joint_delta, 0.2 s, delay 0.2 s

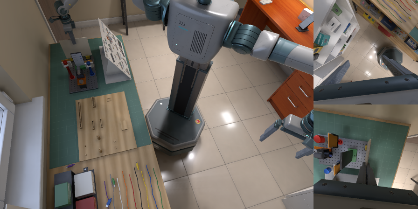R joints 76 111 -108 85 -81 59 16, 187 -825 946, 0 0 -100, -71 -70 0, 3. L joints 146 83 -130 113 101 -102 29, 433 531 1218, 0 0 -100, 0 -100 0, 128. Torso joints 836. Base. Camera 930 214 1928, -49 -23 -84, -48 87 5

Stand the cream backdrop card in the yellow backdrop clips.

R492485482501493477518497 B500500500
